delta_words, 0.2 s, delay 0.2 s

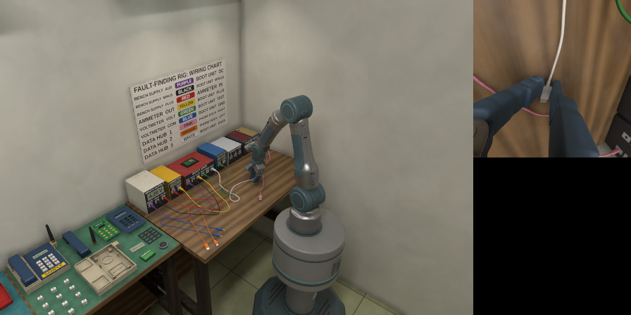R 79 1075 1589, -14 95 28, -42 -31 85, 16. Base. Camera 1087, -1 51 86, 100 1 0

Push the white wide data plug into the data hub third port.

R down 3 away 1 tipaway 0 close 4 B500500500
